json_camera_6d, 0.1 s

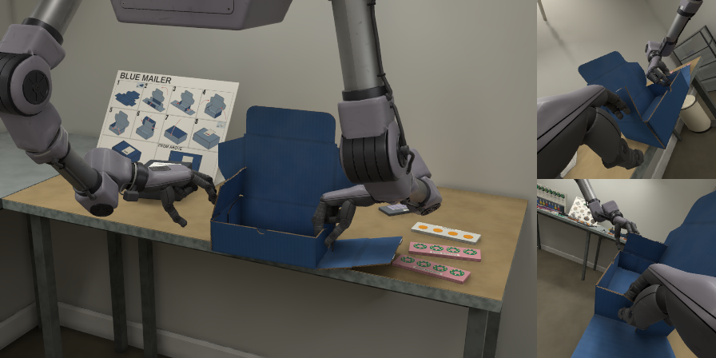R 117 125 1411, -34 93 11, -86 -36 37, 0, tips 15 40 124, 21 52 125, 5 52 125, -12 42 56, -28 39 51. L -152 65 1444, 47 73 49, -76 62 -19, 65, tips 15 -7 124, 24 -86 126, 5 -87 125, -11 -40 66, -27 -38 59. Base. Camera 1415, 1 -95 -32
{"right": {"position": [0.117, 0.125, 1.411], "rotation": [-0.381, -0.031, -0.924, -0.859, -0.359, 0.365], "gripper": 0.000, "thumb": [0.015, 0.040, 0.124], "index": [0.021, 0.052, 0.125], "middle": [0.005, 0.052, 0.125], "ring": [-0.012, 0.042, 0.056], "little": [-0.028, 0.039, 0.051]}, "left": {"position": [-0.152, 0.065, 1.444], "rotation": [0.446, 0.283, -0.849, -0.762, 0.618, -0.194], "gripper": 0.065, "thumb": [0.015, -0.007, 0.124], "index": [0.024, -0.086, 0.126], "middle": [0.005, -0.087, 0.125], "ring": [-0.011, -0.040, 0.066], "little": [-0.027, -0.038, 0.059]}, "base": [0.000, 0.000, 0.000]}

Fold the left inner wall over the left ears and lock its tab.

{"right": {"position": [0.118, 0.130, 1.413], "rotation": [-0.380, -0.057, -0.923, -0.856, -0.356, 0.374], "gripper": 0.000, "thumb": [0.018, 0.064, 0.113], "index": [0.020, 0.039, 0.120], "middle": [0.005, 0.043, 0.119], "ring": [-0.012, 0.041, 0.057], "little": [-0.027, 0.039, 0.052]}, "left": {"position": [-0.139, 0.066, 1.446], "rotation": [0.302, 0.291, -0.908, -0.805, 0.588, -0.079], "gripper": 0.066, "thumb": [0.015, -0.007, 0.124], "index": [0.024, -0.088, 0.125], "middle": [0.005, -0.087, 0.125], "ring": [-0.011, -0.041, 0.066], "little": [-0.027, -0.038, 0.059]}, "base": [0.000, 0.000, 0.000]}
